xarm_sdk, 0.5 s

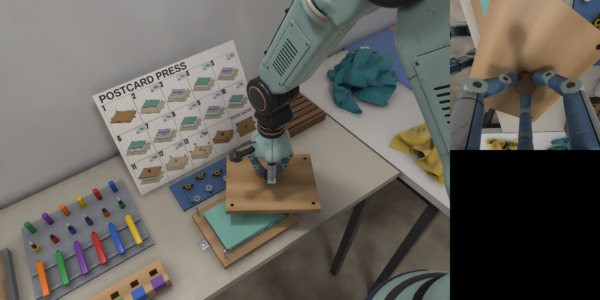R 427 73 907, 0 0 -100, 89 -45 0, 26, tips 0 -20 146, 17 10 146, -19 12 147. Base. Camera 0 334 1559, 63 -22 -75, -42 -90 -8
arm.set_servo_cartesian([427.4, 73.5, 907.4, -179.8, 0.1, 63.1])
arm.set_gripper_position(154)
arm.move_thumb(0.0, -19.9, 146.4)
arm.move_index(17.2, 10.3, 146.1)
arm.move_middle(-19.0, 12.2, 146.7)
base.move(0.0, 0.0, 0.0)

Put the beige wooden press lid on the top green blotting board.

arm.set_servo_cartesian([414.8, 130.5, 906.9, -179.7, -0.2, 84.3])
arm.set_gripper_position(66)
arm.move_thumb(0.0, -4.9, 139.2)
arm.move_index(-1.8, 0.4, 135.1)
arm.move_middle(1.5, -0.9, 135.5)
base.move(0.1, 0.0, 0.0)
